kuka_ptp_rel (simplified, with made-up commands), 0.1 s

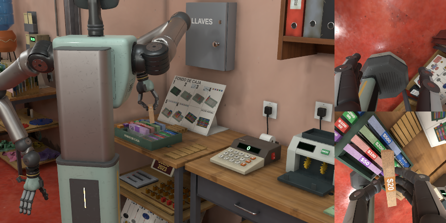R joints 114 15 -123 108 -73 12 -104, 486 -132 986, 4 -24 -97, 20 -95 25, 18, tips 0 -20 145, 23 16 146, 0 16 146, -23 16 147. L joints 32 62 -121 98 -4 -32 -88, 134 371 573, 0 0 -100, 97 -25 0, 126, tips 0 76 145, 23 -74 147, 0 -74 147, -23 -74 147. Torso joints 780. Base. Camera -1519 -523 1518, 95 14 -26, 15 -99 0

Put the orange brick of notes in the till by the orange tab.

R: PTP_REL {A1 -0.37, A2 -3.33, A3 0.71, A4 -0.44, A5 0.80, A6 -1.02, A7 -3.71}
R: GRIP(3.2)
L: PTP_REL {A1 0.02, A2 0.00, A3 0.01, A4 0.05, A5 -0.04, A6 -0.07, A7 0.02}
